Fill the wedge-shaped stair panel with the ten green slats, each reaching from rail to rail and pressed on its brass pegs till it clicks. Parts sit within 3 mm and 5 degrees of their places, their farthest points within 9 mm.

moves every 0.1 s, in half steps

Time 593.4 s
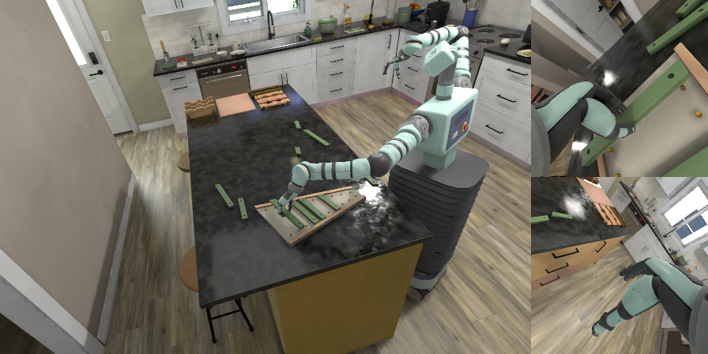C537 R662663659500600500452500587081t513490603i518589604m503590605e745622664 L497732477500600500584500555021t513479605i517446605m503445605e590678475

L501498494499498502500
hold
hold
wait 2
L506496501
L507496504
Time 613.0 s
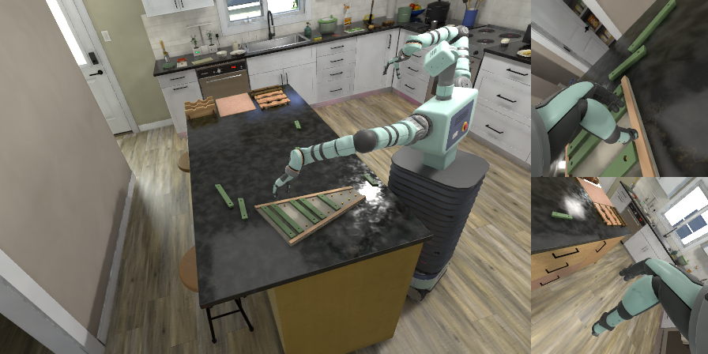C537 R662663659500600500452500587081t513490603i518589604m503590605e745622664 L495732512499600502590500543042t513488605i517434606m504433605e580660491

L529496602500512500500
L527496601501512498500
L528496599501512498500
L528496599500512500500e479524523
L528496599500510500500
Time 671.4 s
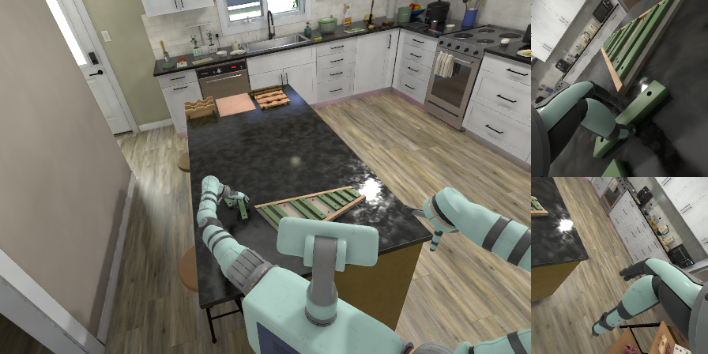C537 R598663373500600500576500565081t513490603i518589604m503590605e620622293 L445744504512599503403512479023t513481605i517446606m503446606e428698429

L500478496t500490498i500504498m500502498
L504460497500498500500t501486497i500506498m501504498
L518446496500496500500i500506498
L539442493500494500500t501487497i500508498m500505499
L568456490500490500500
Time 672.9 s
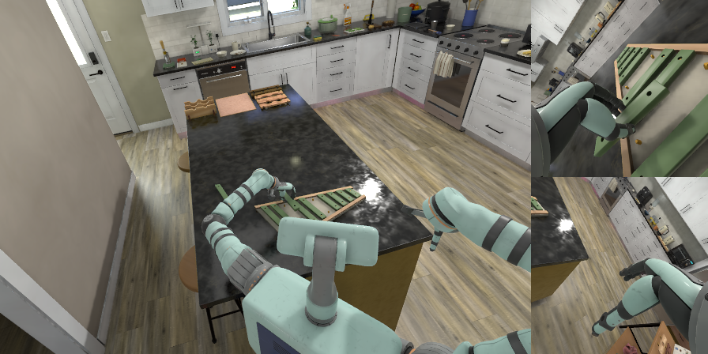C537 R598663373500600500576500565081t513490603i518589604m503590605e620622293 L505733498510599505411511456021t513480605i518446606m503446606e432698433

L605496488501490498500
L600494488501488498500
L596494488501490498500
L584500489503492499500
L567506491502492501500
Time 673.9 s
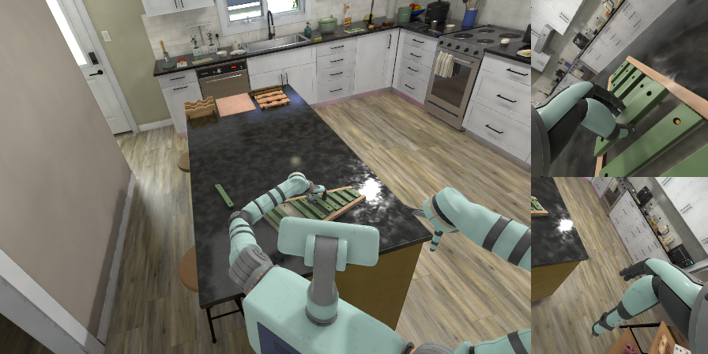C537 R598663373500600500576500565081t513490603i518589604m503590605e620622293 L538738495510599506417512446021t513480605i518446606m503446606e454704439

hold
hold
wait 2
L496496498
hold
L499496497
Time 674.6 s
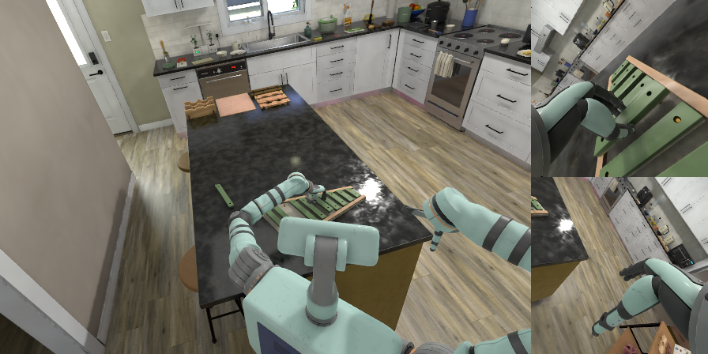C537 R598663373500600500576500565081t513490603i518589604m503590605e620622293 L537738496510599506417512446021t513480605i518446606m503446606e453704439

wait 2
L502498496500502500500
L504502497500504500500
L501504498
L499506497
L499506497
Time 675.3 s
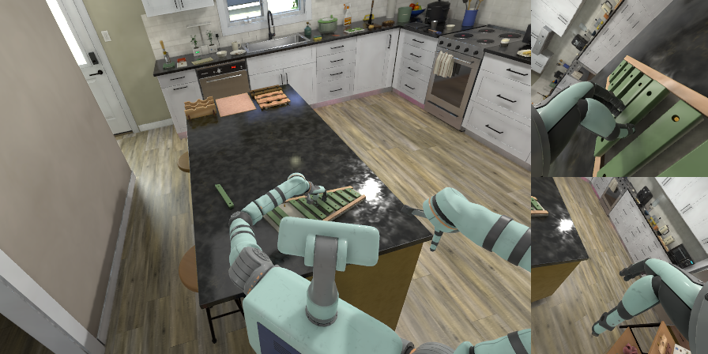C537 R598663373500600500576500565081t513490603i518589604m503590605e620622293 L538739496510599506416512447021t513480605i518446606m503446606e454705439

L500506496
L502504496
hold
L499496497
hold
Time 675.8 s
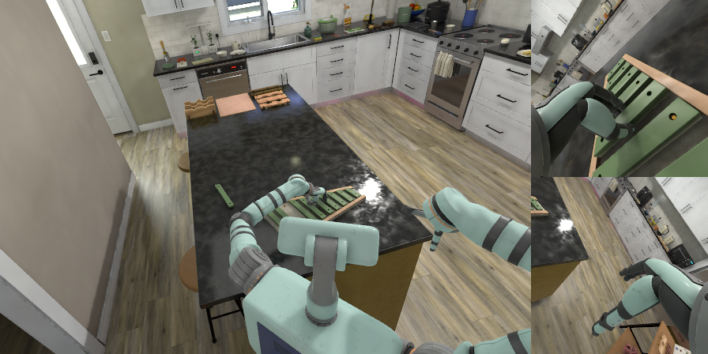C537 R598663373500600500576500565081t513490603i518589604m503590605e620622293 L538741496510599506416512447021t513480605i518446606m503446606e454705439

L499496497t502484496i499510497m501506497
L499504497t503472489i499517493m501510495
L499512497t505461481i499525488m501514493
L499514497
L499516497t505461481i499525488m500514494
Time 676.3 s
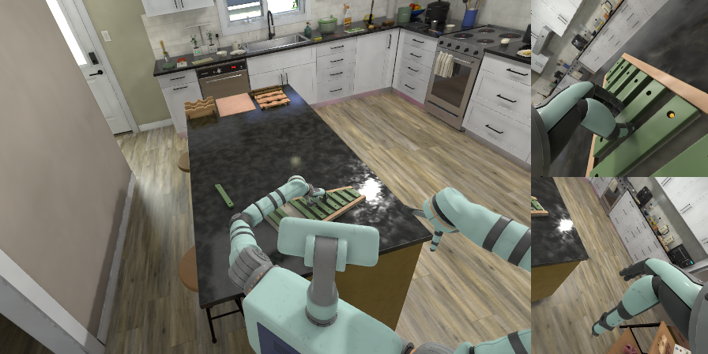C537 R598663373500600500576500565081t513490603i518589604m503590605e620622293 L538742495510599506416512447019t514478604i517447605m503446605e454706439

L501524498t505462481
L501530498m501515494
L500530500497500501500
L500528500
L501514498
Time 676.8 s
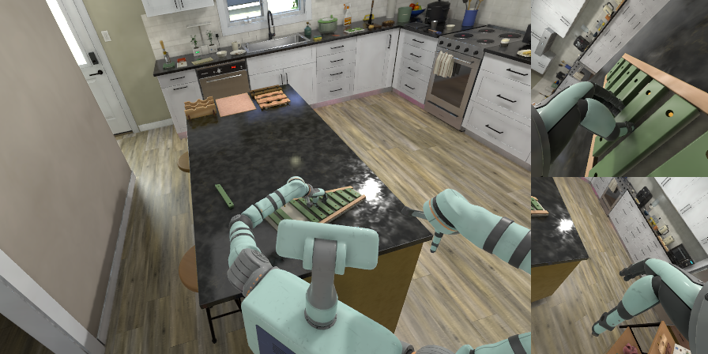C537 R598663372500600501576500565081t513490603i518589604m503590605e620622294 L537742495512599507416514447019t514478604i518446605m503446605e454707438

L501500498
L501494498
L502488496
hold
hold
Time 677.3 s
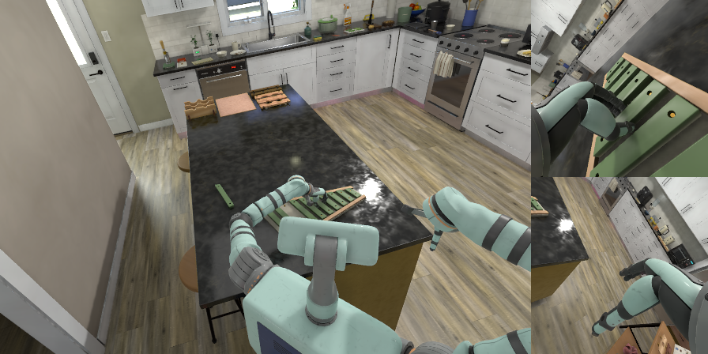C537 R598663374500600500576500565081t513490603i518589604m503590605e620622293 L538742496510599506416512447019t514478604i518446605m504446606e454706439

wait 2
L500492496t502470488i499520492m500511495
L500494496t500489497i500507498m500504498
Lt500501500i500499500m500499500
Lt500501500i499499500m500499500
L500492496t500501500i499498500m500498500
L500488496t500501500i500498500m500498500
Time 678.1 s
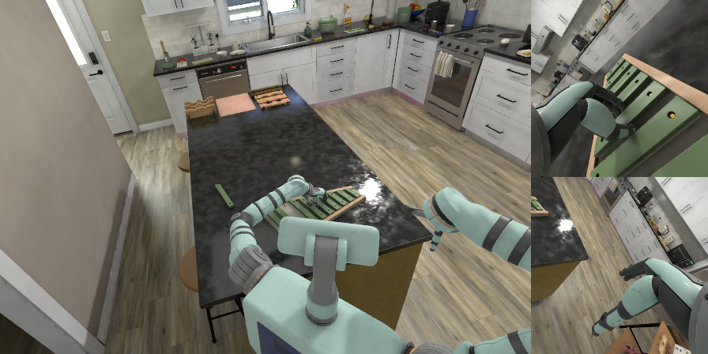C537 R598663373500600500576500565081t513490603i518589604m503590605e620622293 L538741495511599506416512447025t514481605i518444606m504444606e454706439

L499482497t500504499i500495499m500494499
L499476497t500509499i500490499m500490499
L501466498499500502500t499507500
L500454500498500504500
L501442498496500507500
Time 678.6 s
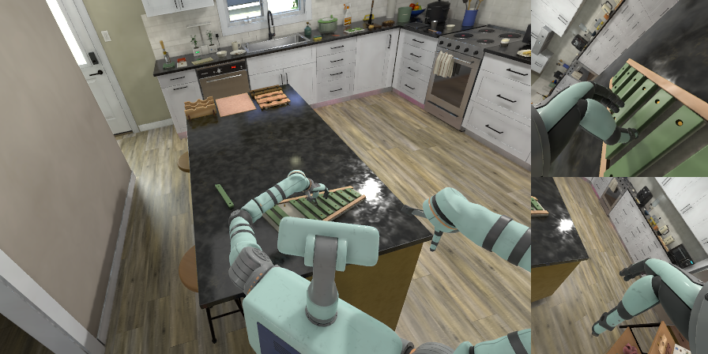C537 R598663373500600500576500565081t513490603i518589604m503590605e620622293 L538734496509599505416511447042t513488604i518434605m504434605e454702440

L499434497495500509500
L501430498495500511500t500499500
L501434498495500511500
L501442498496500507500
L499452497498500504500
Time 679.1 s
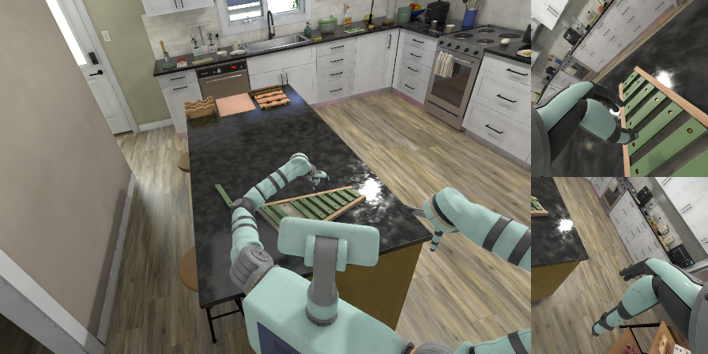C537 R598663373500600500576500565081t513490603i518589604m503590605e620622293 L538717496501600501415501447042t513488604i518433605m504433605e459691444

L499470497
hold
L499496497
hold
hold
B497503502
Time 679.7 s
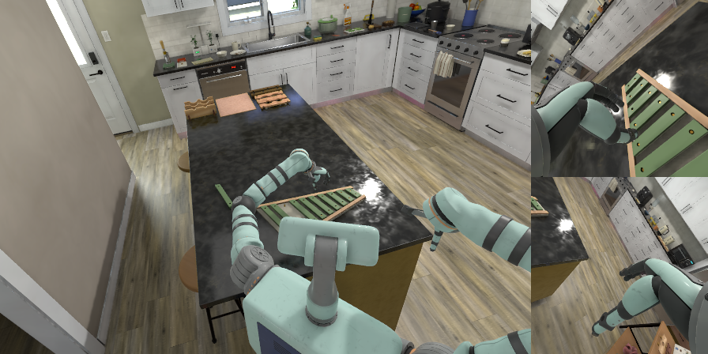C537 R598663373500600500576500565081t513490603i518589604m503590605e620622293 L538714496500600500415500447042t513488604i518433605m504433605e459689444

B490509506
B483515509
B477520513
B471525517
B465530520
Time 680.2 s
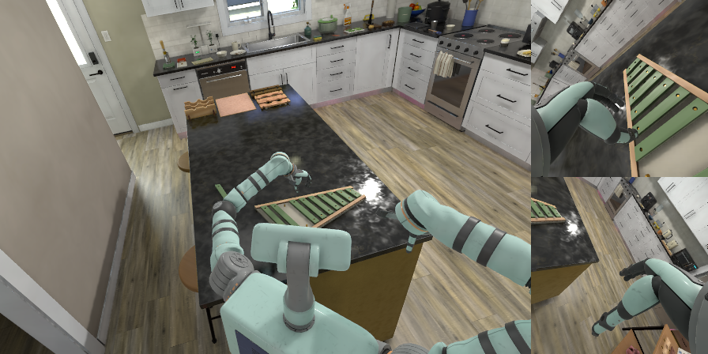C537 R580663374500600500573500569081t513490603i518589604m503590605e607622295 L514714493500600501418500443042t513488604i518433605m504433605e440689439

B460535522
B456538524
B452541527
B450543528
B448544529
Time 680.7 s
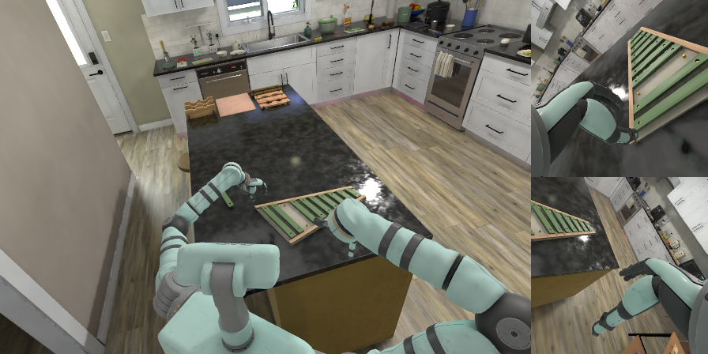C537 R541663373500600500566500575081t513490603i518589604m503590605e578622297 L464714486500600500424500435042t513488604i518433605m504433605e398689425

B448544529
B448544529
B449543529
B452541528
B455539525
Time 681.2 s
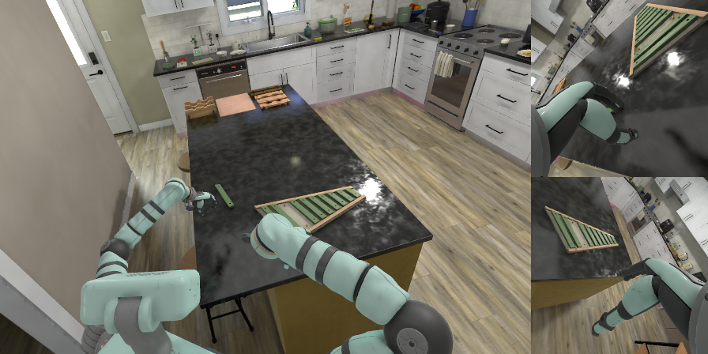C537 R500663368500600500557500582081t513490603i518589604m503590605e544622297 L410714471500600501432501427042t513488604i518433605m504433605e352689404

B459535523
B463531521
B469527518
B475522514
B482516510
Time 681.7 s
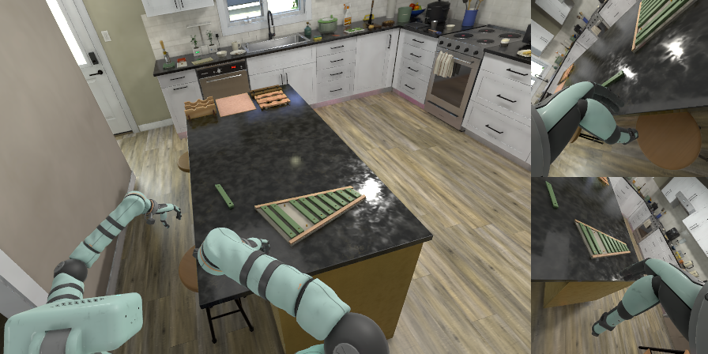C537 R474663363500600500551500586081t513490603i518589604m503590605e522622294 L378714459500600501437501423042t513488604i518433605m504433605e322689387

B489510506
B495505503
B500505503
B505513506
B509523510
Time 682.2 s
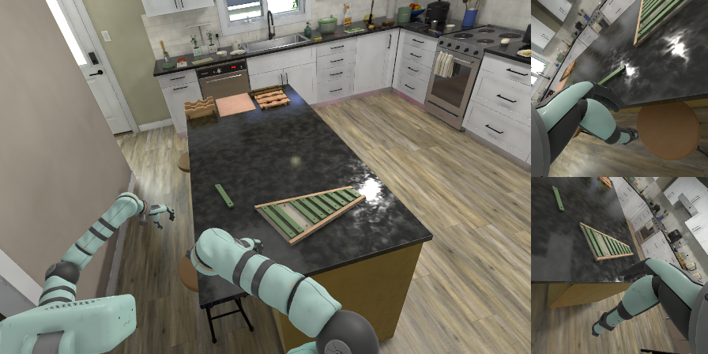C537 R470663365499600501550500587081t513490603i518589604m503590605e516622297 L371713459499600501438500421042t513488604i518433605m504433605e315689385

B511533514
B514542518
B516550522
B518556525
B519560526
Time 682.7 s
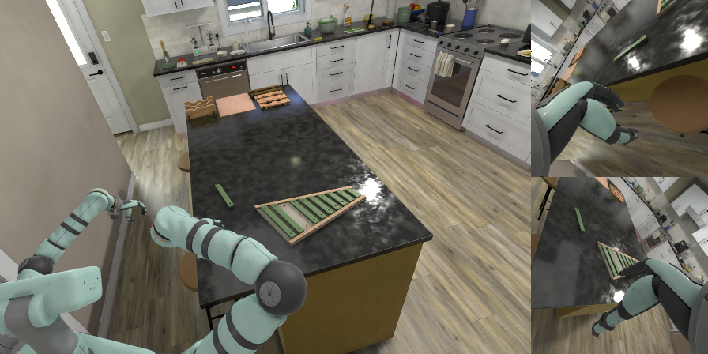C537 R439663386500600500542500591081t513490603i518589604m503590605e494622320 L333714473500600501445500417042t513488604i518433605m504433605e287689393

B520563527
B520563528
B519562528
B518560527
B517555524
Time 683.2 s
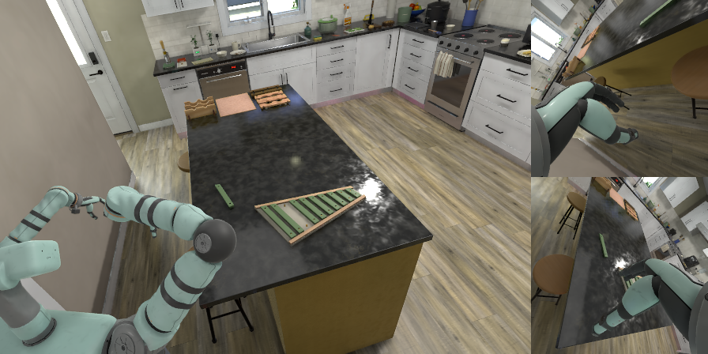C537 R398663410500600500533500594081t513490603i518589604m503590605e461622349 L285714485500600500454500411042t513488604i518433605m504433605e247689400

B516548521
B514541518
B511533515
B507523510
B504512505
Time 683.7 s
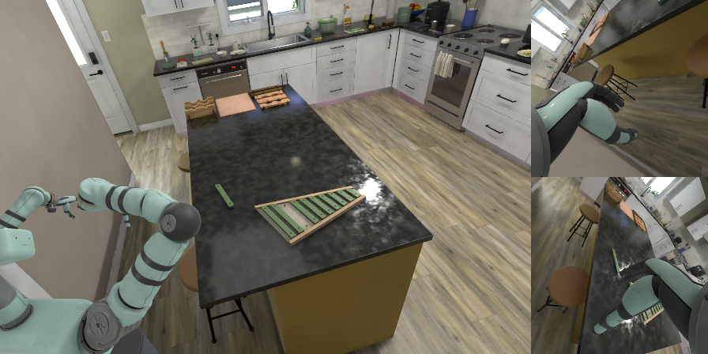C537 R376663421500600500528500596081t513490603i518589604m503590605e440622365 L258715489500600500459500409042t513488604i518433605m504433605e222689403

B504503503
B512495506
B526489511
B539485517
B548483521
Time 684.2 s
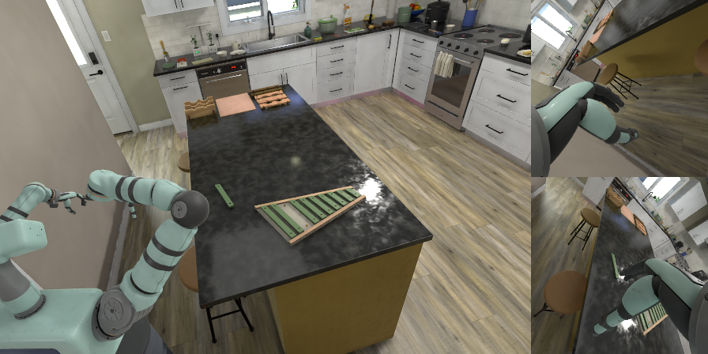C537 R379662433500600501523499597081t513490603i518589604m503590605e442622379 L258713497500600501463501407042t513488604i518433605m504433605e224689410

B552481523
B550481522
L500492491500500500500 B544484519
B534488515
B521492510
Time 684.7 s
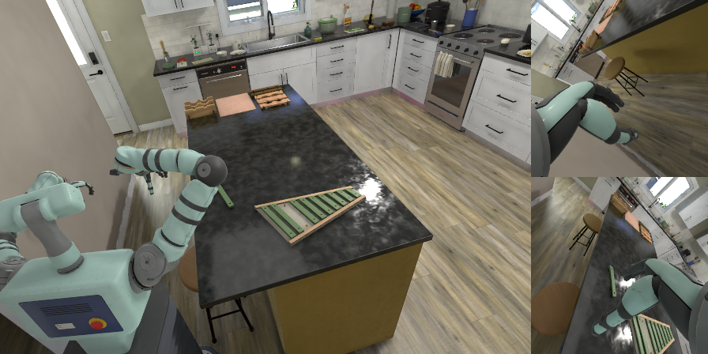C537 R381663462499600500516500599081t513490603i518589604m503590605e448622412 L256714517500600500469500405042t513488604i518433605m504433605e228689425

hold
hold
hold
hold
hold
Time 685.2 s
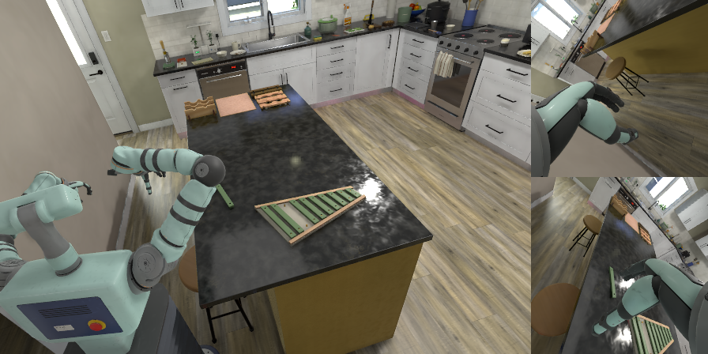C537 R380662461500600500516500599081t513490603i518589604m503590605e448622415 L255714515500600500470500405042t513488604i518433605m504433605e228689426

hold
hold
hold
hold
hold
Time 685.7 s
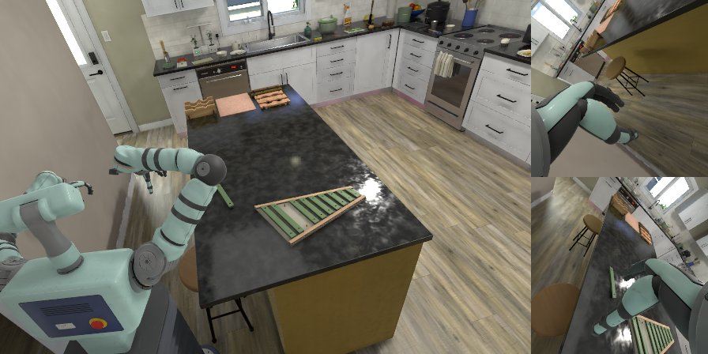C537 R380663462500600500516500599081t513490603i518589604m503590605e448622415 L255714516500600500470500405042t513488604i518433605m504433605e228689426

R512514517500504500500t500504501i500497501m500496500
R523534539500510500500t500509501i500491501m500491500
R531550554503516499500t500511501i500489501m500488500
R538558562504522500500t500513500i500488500m500488500
R541562565504524500500t500511500i500490500m500488500
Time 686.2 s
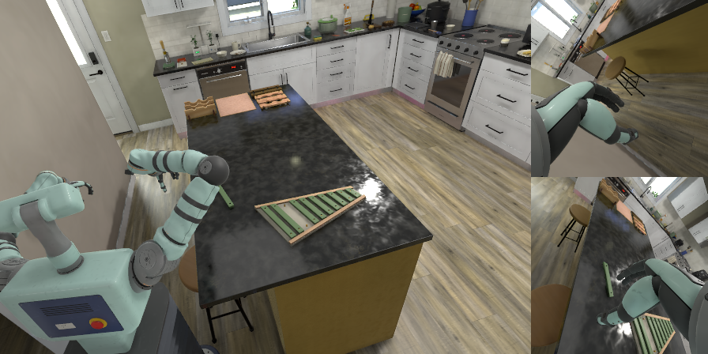C537 R388675475500600501530499595060t513503605i518576605m503576605e449626419 L256714516500600500470500405042t513488604i518433605m504433605e228689426

R542564568505526498500t500511500i500489500m500489500
R541566570505526498500t500510500i500494500m500496500
R541568570505526498500t500502500i500500499m500499500
R543568571505526498500t500501500i500499500m500499500
R543566571505528498500t501514498i500489499m500493499
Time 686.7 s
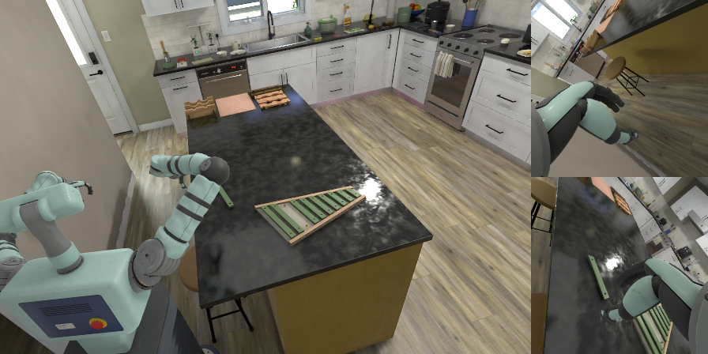C537 R399694495502600504552496585045t513512605i518569605m503569605e447634430 L255714516500600500470500405042t513488604i518433605m504433605e228689426

R541566570504528497500t500501500i500498500m500498500
R540566572504526496500t500509498i500494499m500496499
R540566572506526496500t499494500i500504500m500501500
R541568570505526498500
R540566572505526498500
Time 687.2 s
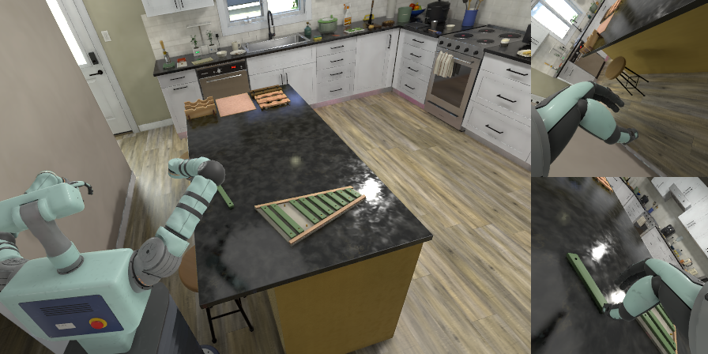C537 R410713515506600505572492569039t512514604i518566605m504566605e440645442 L255714516500600500470500405042t513488604i518433605m504433605e228689426

R542566573504526497500
R540566567504526497500
R535568560506524496500
R525568544504522496500
R514562525504518497500
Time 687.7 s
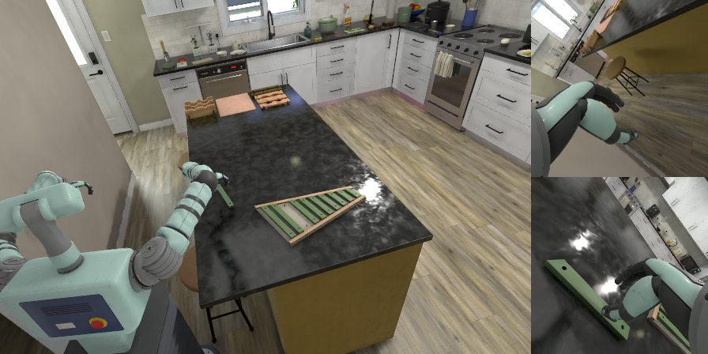C537 R419732531510599505586489551041t512513604i518566605m504566605e428662453 L255714516500600500470500405042t513488604i518433605m504433605e228689426

R506552510503512499500
R504540502503506499500
R501520498
hold
hold
hold
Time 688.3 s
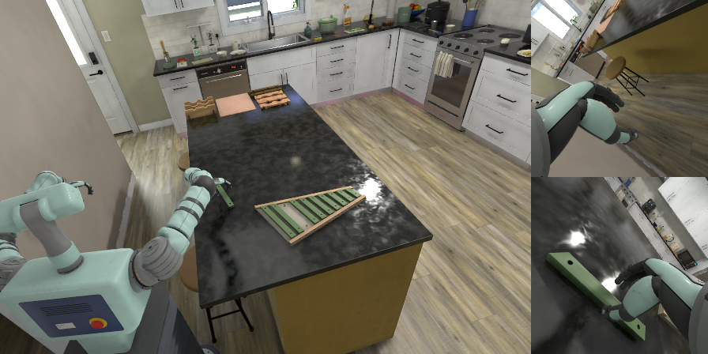C537 R420740532511599506587488547041t512513604i518566605m503566605e424669455 L255714516500600500470500405042t513488604i518433605m504433605e228689426

hold
R503510499t500505500i500495500m500496500
R505522498500502500500
R504522497m500496500
R501514498t500504500i500496500m500496500
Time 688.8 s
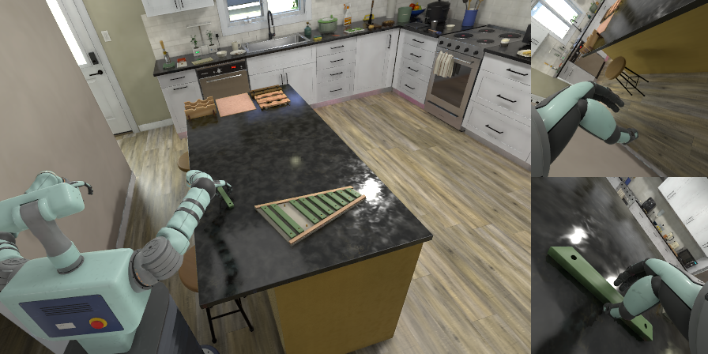C537 R420744532511599505588488546032t512517604i518562605m504562605e424672456 L255714516500600500470500405042t513488604i518433605m504433605e228689426

R502506496i500496500m500496500
Rt500503500i500496500m500496500
Rt500503500i500496500m500496500
Rt500503500i500496500m500496500
Rt500504500i500496500m500496500
R501496498t500499500i500501500m500496500
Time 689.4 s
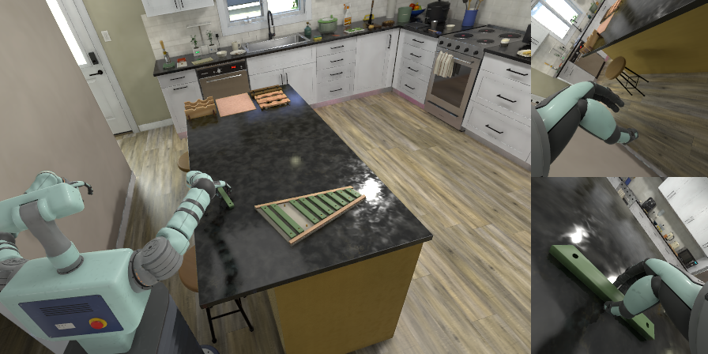C537 R420745532511599506588488546024t513519604i518556605m504556605e423673456 L255714516500600500470500405042t513488604i518433605m504433605e228689426

R501482498t500502500i500499500m500501500
R504464496t501507499i500497499m500500499
R517446488502498501500t501512497i500493498m500499499
R532442480m500497499
R557456466500498500500i500493498m500496499
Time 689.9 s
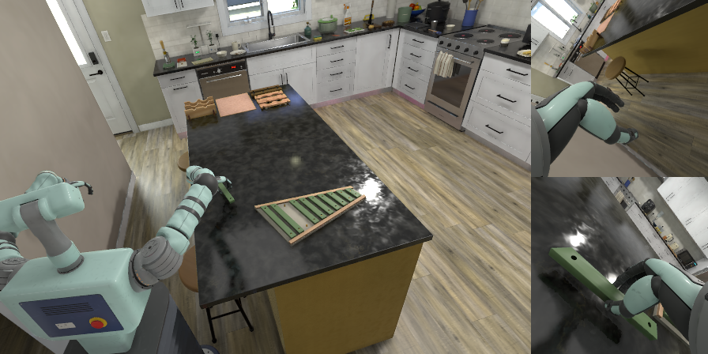C537 R423735530511599506587488547022t513521604i518556605m504556605e429665453 L255714516500600500470500405042t513488604i518433605m504433605e228689426

R579478455
R590492451499498502500
R590496451
R589496448500498500500
R589496448498498499500
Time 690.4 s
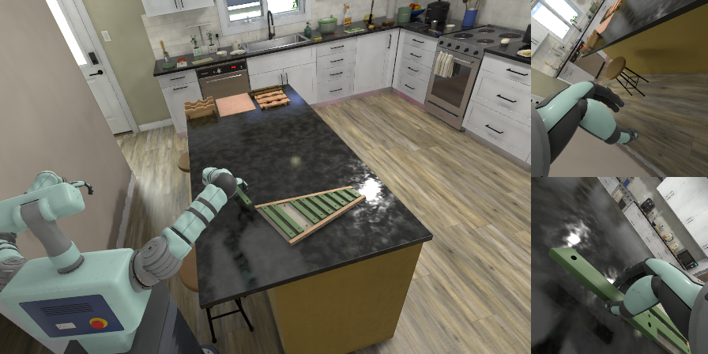C537 R446733518510599507586488549022t513521604i518555605m503556605e449659441 L256714516500600500470500405042t513488604i518433605m504433605e228689426

R588496450498498499500
R588496450500498500500
R588498450500498500500
R589498448500498500500
R588496450500498500500
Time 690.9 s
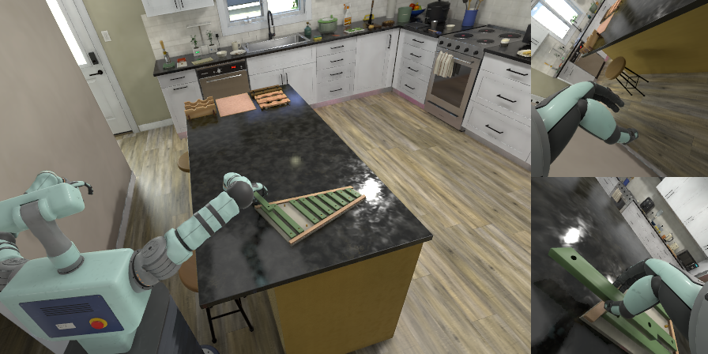C537 R471733504510599507585488551022t513521604i518555605m503556605e464657424 L256714516500600500470500405042t513488604i518433605m504433605e228689426

R588496450498498499500
R588498450498498499500
R587496452500498500500
R582496452500498500500
R579496455501498498500
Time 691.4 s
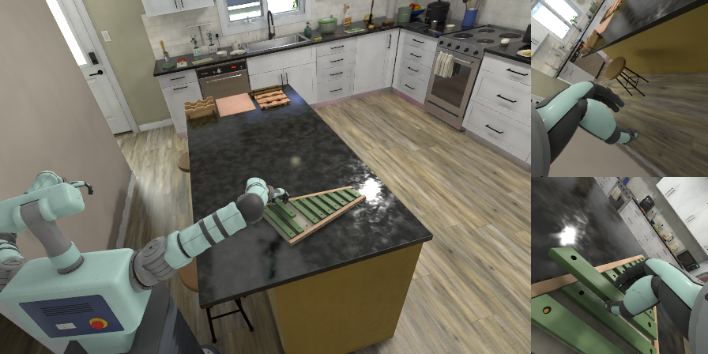C537 R495733491510599506584488553022t513521604i518555605m503556605e472658409 L256714516500600500470500405042t513488604i518433605m504433605e228689426

R567502460501498498500
R555508467
R533518479
R514522489
R503514495500498500500
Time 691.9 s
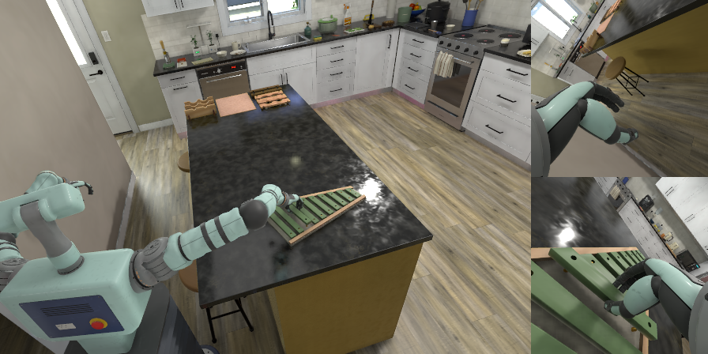C537 R508737484510599507583488554022t513521604i518555605m503556605e474659404 L256714516500600500470500405042t513488604i518433605m504433605e228689426

R499504497
hold
hold
hold
hold
R498494499
